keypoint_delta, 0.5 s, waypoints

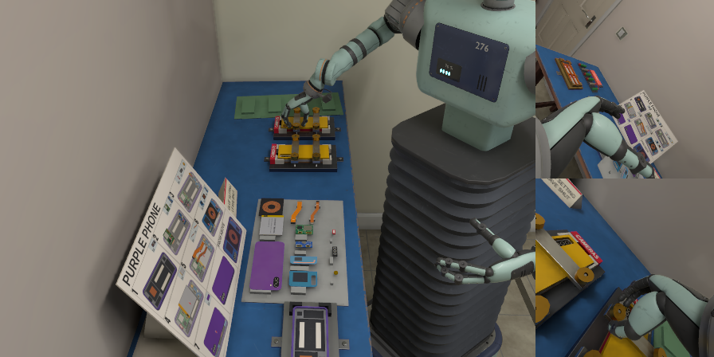R 56 811 1412, 0 100 0, -100 0 5, 33, tips 12 17 104, 20 62 105, 6 63 105. L 291 580 588, -69 -6 72, 71 -29 65, 81, tips 13 10 103, 18 -89 104, 3 -89 105. Base. Camera 1688, -3 59 81, 100 5 0

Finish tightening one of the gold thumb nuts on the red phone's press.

R500504500484500501516500499t501510500i500490500m500489500 L500500500499500501499500500 B500500500
